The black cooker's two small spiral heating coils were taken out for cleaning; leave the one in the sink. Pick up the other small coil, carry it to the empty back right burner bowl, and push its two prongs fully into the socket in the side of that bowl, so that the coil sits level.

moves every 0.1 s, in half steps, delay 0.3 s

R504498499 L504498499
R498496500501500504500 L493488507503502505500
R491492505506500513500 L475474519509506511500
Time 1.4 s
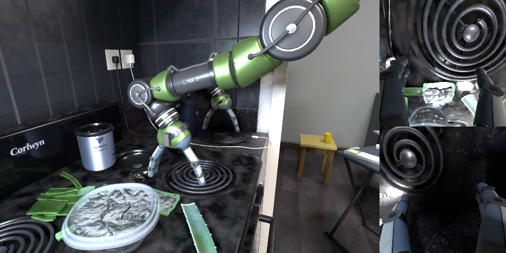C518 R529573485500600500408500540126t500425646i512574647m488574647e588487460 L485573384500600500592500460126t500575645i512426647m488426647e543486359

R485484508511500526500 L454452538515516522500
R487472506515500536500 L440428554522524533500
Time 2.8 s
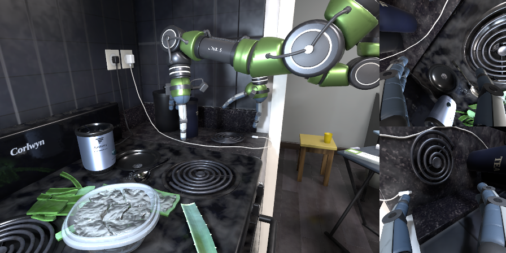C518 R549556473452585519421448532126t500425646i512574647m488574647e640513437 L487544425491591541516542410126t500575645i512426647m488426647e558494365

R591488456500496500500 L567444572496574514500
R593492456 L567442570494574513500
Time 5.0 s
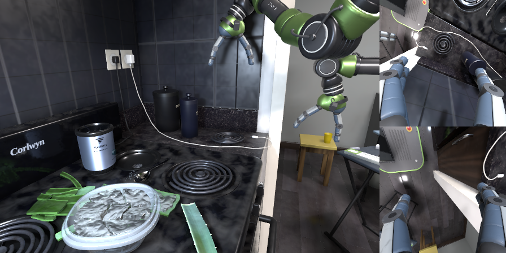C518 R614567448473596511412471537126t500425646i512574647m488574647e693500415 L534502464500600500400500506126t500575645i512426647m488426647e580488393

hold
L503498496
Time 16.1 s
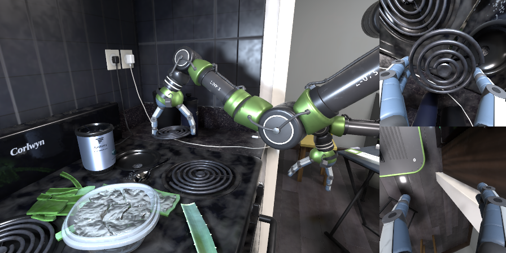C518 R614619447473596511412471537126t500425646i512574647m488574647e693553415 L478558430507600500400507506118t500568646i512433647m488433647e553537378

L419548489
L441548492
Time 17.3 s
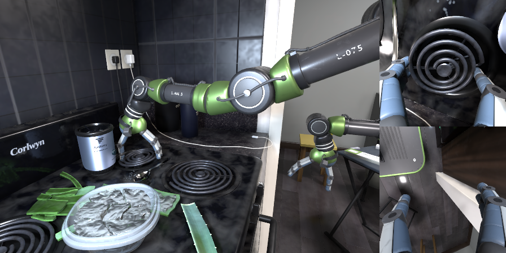C518 R614619447473596511412471537126t500425646i512574647m488574647e693552415 L451577427512599501401512509118t500568646i512433647m488433647e534515378

Lt500496501i500504501m500503501
Lt500501500i500499500m500499500
Lt500502500i500498500m500498500
Lt500503500i500497500m500497500
Lt500504500i500496500m500496500
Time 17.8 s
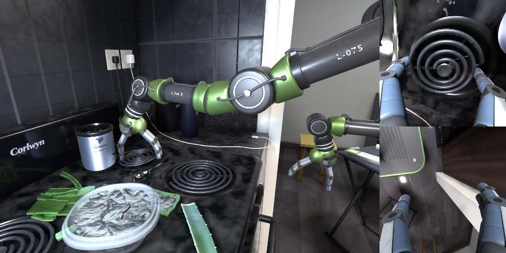C518 R614619447473596511412471537126t500425646i512574647m488574647e693552415 L451577427512599501401512509118t500569646i512433647m488433647e534515378

Lt500505500i500496500m500496500
Lt500505500i500497500
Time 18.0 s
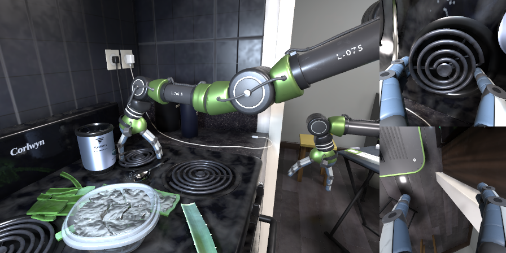C518 R614619447473596511412471537126t500425646i512574647m488574647e693552415 L451577427512599501401512509121t500570646i512432647m488431647e534515378

Lt500505499i500498500
Lt500506498
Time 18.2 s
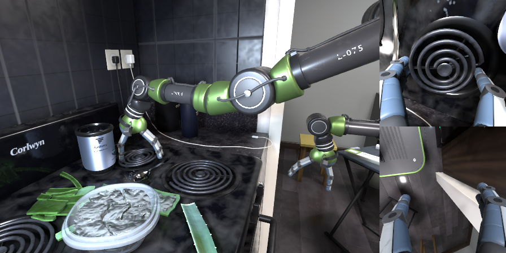C518 R614619447473596511412471537126t500425646i512574647m488574647e693552415 L451577427512599501401512509126t500572646i512429647m488428647e534515378

hold
Lt500506497
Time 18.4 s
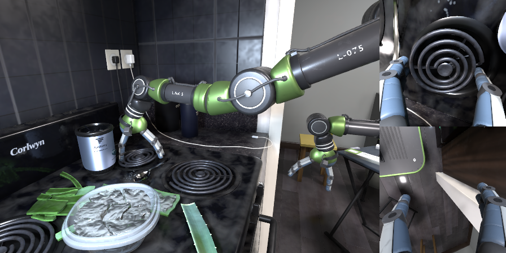C518 R614619447473596511412471537126t500425646i512574647m488574647e693552415 L451577427512599501401512509126t500572647i512427646m488426647e534515378

L500500498500500502500t500506497
L500492498501500510500t500506497
L502482498502500518500t500506497
L504474499502500527500t500500499
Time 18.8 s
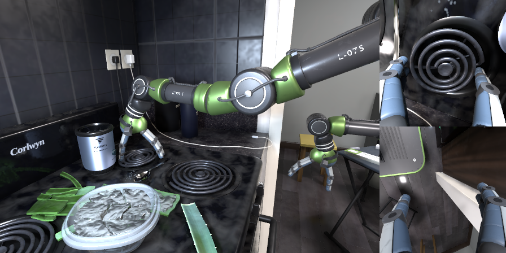C518 R614619447473596511412471537126t500425646i512574647m488574647e693553415 L451577427511599501401511508126t500573647i512426646m488426647e534516378

L506468499504500531500t500497501
L504474499502500529500
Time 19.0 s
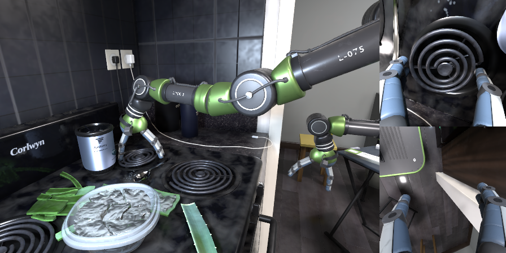C518 R614619447473596511412471537126t500425646i512574647m488574647e693553415 L451577427509600501401509508126t500577645i512426646m488426647e535517378

L498480498501500522500
L492490499500500512500
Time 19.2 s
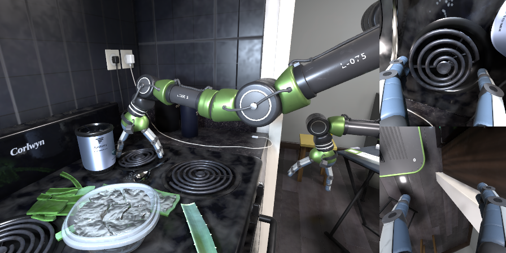C518 R614619447473596511412471537126t500425646i512574647m488574647e693553415 L450575427502600501400502508126t500579644i512426646m488426647e539524376

L490498499
L490502499
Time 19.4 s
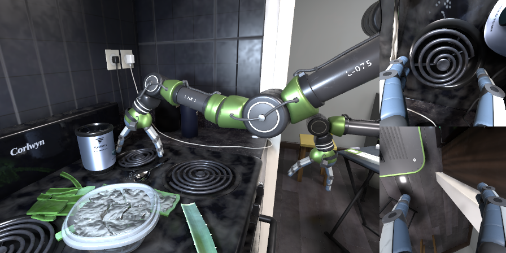C518 R614619447473596511412471537126t500425646i512574647m488574647e693552415 L451572427492600503401492508126t500576645i512426646m488426647e543529375

L490502499
L490504499
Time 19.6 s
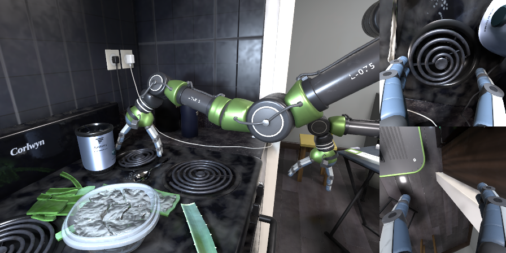C518 R614619447473596511412471537126t500425646i512574647m488574647e693552415 L450571427487599503401487508126t500575645i512426646m488426647e544531375

L490506499i500502501
L490508499m500502501
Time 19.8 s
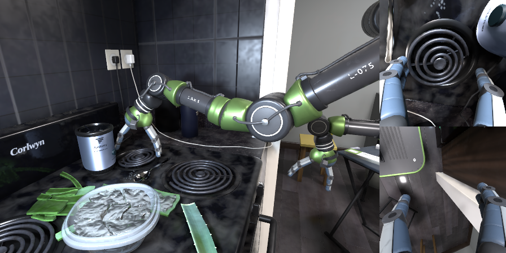C518 R614619447473596511412471537126t500425646i512574647m488574647e693552415 L449571427487599503401487508126t500575645i512425646m488425646e544530375

L490506499m500503501
Li500502501
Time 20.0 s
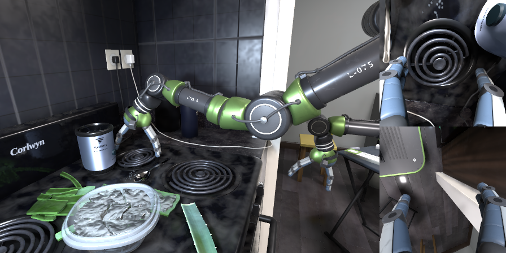C518 R614619447473596511412471537126t500425646i512574647m488574647e693552415 L448571427487599503401487508126t500575645i512425646m488424646e543529375

Li500503501
Li500504502m500506502
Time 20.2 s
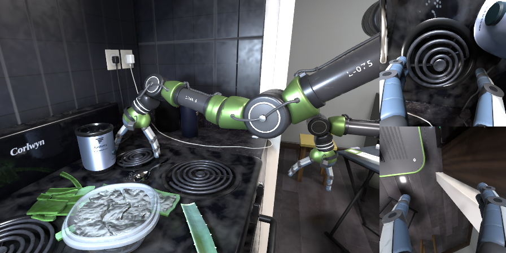C518 R614619447473596511412471537126t500425646i512574647m488574647e693552415 L447572427487599503401487508126t500575645i512425646m488424646e542528375

Li500505502
Lm500507502
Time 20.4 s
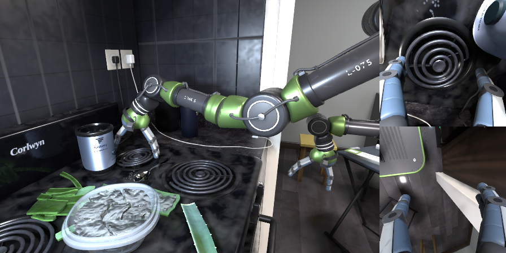C518 R614619447473596511412471537126t500425646i512574647m488574647e693552415 L446573428488599503401487508126t500575645i512423646m488423645e542528375

Lm500504502
Li500501500m500501501
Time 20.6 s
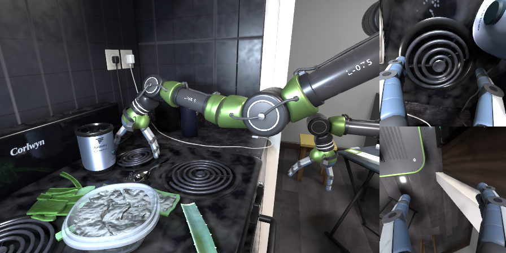C518 R614619447473596511412471537126t500425646i512574647m488574647e693553415 L446573428487599503401487508126t500575645i512424646m488423645e542528375

L508492499i500500499
L514486504m500499500
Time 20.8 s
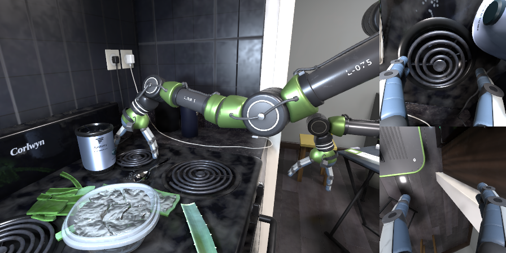C518 R614619447473596511412471537126t500425646i512574647m488574647e693553415 L446573427487599503401487508126t500575645i512427647m488427647e542528375

L516484516i500498499
L514484530
